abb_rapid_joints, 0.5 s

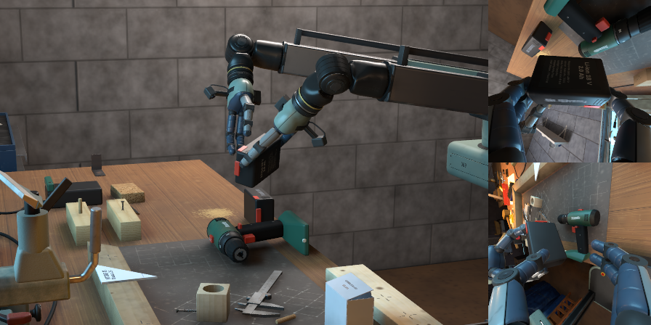R joints 13 99 252 43 -95 84, 740 -167 215, 18 65 -74, 4 -76 -65, 62, tips 0 -40 146, 12 40 147, -12 39 147. L joints -6 99 189 38 -72 -131, 735 -50 214, 35 -63 -69, 74 64 -20, 106, tips 0 62 146, 12 -61 147, -12 -62 147. Torso joints 677. Camera 1273 1494 542, -30 -93 -21, -95 31 0
T_ROB_R: MoveAbsJ [13.5,99.4,252.2,42.6,-95.5,83.8], vmax, fine, tool0;
T_ROB_R: g_MoveTo 62.3;
T_ROB_R: Set_thumb [0.0,-39.8,145.7];
T_ROB_R: Set_index [11.5,40.2,147.2];
T_ROB_R: Set_middle [-11.5,39.1,147.1];
T_ROB_L: MoveAbsJ [-6.2,99.1,188.9,38.3,-72.1,-131.5], vmax, fine, tool0;
T_ROB_L: g_MoveTo 106.0;
T_ROB_L: Set_thumb [0.0,61.6,146.3];
T_ROB_L: Set_index [11.5,-61.5,147.1];
T_ROB_L: Set_middle [-11.5,-61.6,147.3];
Set_torso [676.9];

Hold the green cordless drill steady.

T_ROB_R: MoveAbsJ [1.3,98.7,254.1,16.7,-99.8,86.2], vmax, fine, tool0;
T_ROB_R: g_MoveTo 59.8;
T_ROB_R: Set_thumb [0.0,-39.0,145.1];
T_ROB_R: Set_index [11.5,37.9,147.0];
T_ROB_R: Set_middle [-11.5,37.4,147.0];
T_ROB_L: MoveAbsJ [-10.8,101.8,88.0,8.7,-69.5,-96.3], vmax, fine, tool0;
T_ROB_L: g_MoveTo 91.0;
T_ROB_L: Set_thumb [0.0,30.9,146.8];
T_ROB_L: Set_index [11.5,-34.1,148.1];
T_ROB_L: Set_middle [-11.5,-35.3,148.4];
